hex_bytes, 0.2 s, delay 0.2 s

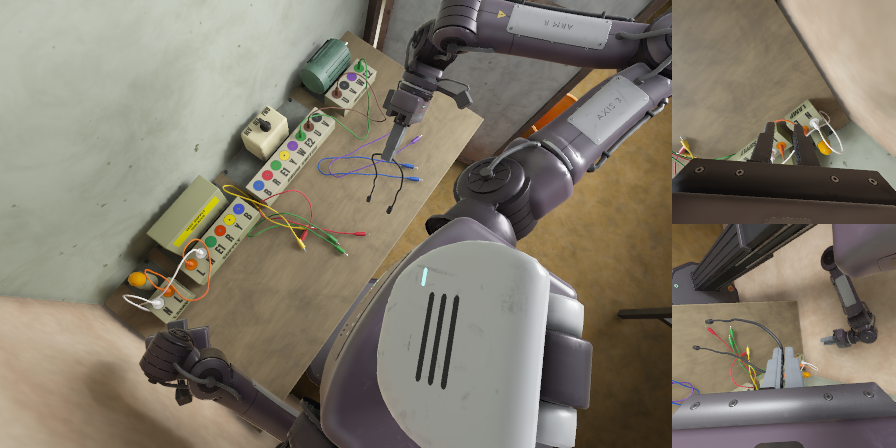R 136 694 325, -31 64 -71, -43 -76 -49, 3. L -284 888 -26, -17 98 12, -97 -15 -17, 24. Base. Camera 1939, 4 97 25, 100 -5 0

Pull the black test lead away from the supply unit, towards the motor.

7D15E78A29007747C6FF2800800800800800800C8D800800800
